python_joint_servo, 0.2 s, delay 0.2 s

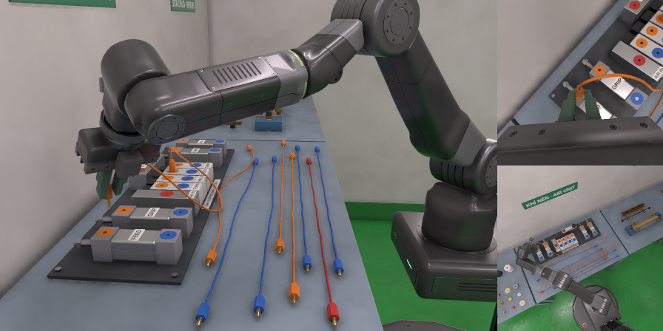R joints -35 55 43 -32 75 88, 740 274 935, 42 -33 -85, -70 -71 -7, 14. Torso joints 320. Base. Camera 457 857 1194, 9 -93 -34, -100 -9 -1
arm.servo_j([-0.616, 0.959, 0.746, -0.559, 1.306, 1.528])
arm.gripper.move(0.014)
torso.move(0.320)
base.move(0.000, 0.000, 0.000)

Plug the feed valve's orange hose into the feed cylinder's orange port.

arm.servo_j([-0.646, 1.021, 0.803, -0.734, 1.233, 1.571])
arm.gripper.move(0.000)
